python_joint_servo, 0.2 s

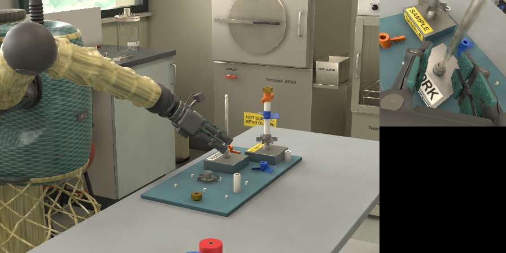R joints 119 40 56 133 36 43 87, 675 6 94, 65 47 -60, 59 -81 1, 42. Torso joints 494. Camera 1336 -1635 627, -41 87 -27, 91 42 -1
arm.servo_j([2.084, 0.700, 0.980, 2.314, 0.633, 0.747, 1.517])
arm.gripper.move(0.042)
torso.move(0.494)

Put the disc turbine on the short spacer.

arm.servo_j([2.117, 0.736, 0.982, 2.381, 0.659, 0.850, 1.571])
